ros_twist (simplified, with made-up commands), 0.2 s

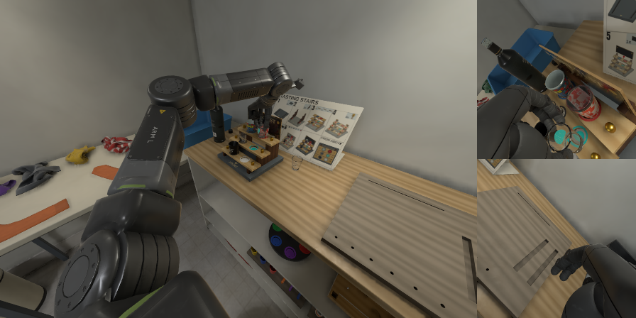R 400 -300 234, 8 2 -100, 96 26 9, 61, tips 14 9 124, 24 85 126, 6 85 125, -10 40 66, -21 39 60. L 575 448 221, 1 0 -100, -37 -93 0, 30, tips 15 -23 124, 23 -69 125, 6 -69 125, -11 -43 56, -22 -42 51. Base. Head 46 34. Camera 77 63 511, 55 59 -59, 72 -70 -3

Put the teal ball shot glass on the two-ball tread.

right_twist: {linear: {x: 0.002, y: 0.000, z: -0.001}, angular: {x: 0.00, y: 0.00, z: 0.00}}
right_gripper: {position: 0.062}
right_thumb: {thumb_x: 0.000, thumb_y: 0.000, thumb_z: 0.000}
right_index: {index_x: 0.000, index_y: 0.000, index_z: 0.000}
right_middle: {middle_x: 0.000, middle_y: 0.000, middle_z: 0.000}
right_ring: {ring_x: 0.000, ring_y: 0.000, ring_z: 0.000}
right_little: {little_x: 0.000, little_y: 0.000, little_z: 0.000}
left_twist: {linear: {x: -0.003, y: 0.053, z: -0.003}, angular: {x: -0.01, y: -0.01, z: 1.09}}
left_gripper: {position: 0.016}
left_thumb: {thumb_x: 0.000, thumb_y: 0.000, thumb_z: 0.000}
left_index: {index_x: 0.000, index_y: 0.000, index_z: 0.000}
left_middle: {middle_x: 0.000, middle_y: 0.000, middle_z: 0.000}
left_ring: {ring_x: 0.000, ring_y: 0.000, ring_z: 0.000}
left_little: {little_x: 0.000, little_y: 0.000, little_z: 0.000}
cmd_vel: {linear: {x: 0.000, y: 0.000}, angular: {z: 0.00}}
head: {pan: 0.00, tilt: 0.00}
